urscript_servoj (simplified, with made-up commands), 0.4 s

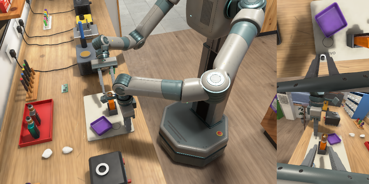R joints 37 11 -24 91 -117 76 -39, 698 24 99, 26 79 -56, 95 -31 0, 43. L joints 73 31 -81 77 -105 86 32, 702 213 26, 0 0 -100, -23 -97 0, 25. Torso joints 812. Base. Camera 967 819 881, -34 -63 -70, -86 51 -4
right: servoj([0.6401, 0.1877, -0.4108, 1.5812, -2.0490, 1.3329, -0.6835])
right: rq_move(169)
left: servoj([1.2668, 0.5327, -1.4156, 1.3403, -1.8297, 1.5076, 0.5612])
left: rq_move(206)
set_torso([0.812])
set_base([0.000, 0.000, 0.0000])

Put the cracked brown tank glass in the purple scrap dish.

right: servoj([0.6402, 0.1849, -0.4126, 1.5776, -2.0511, 1.3302, -0.6848])
left: servoj([1.2687, 0.5330, -1.4145, 1.3396, -1.8268, 1.5103, 0.5595])
left: rq_move(176)
set_base([0.000, 0.000, 0.0001])
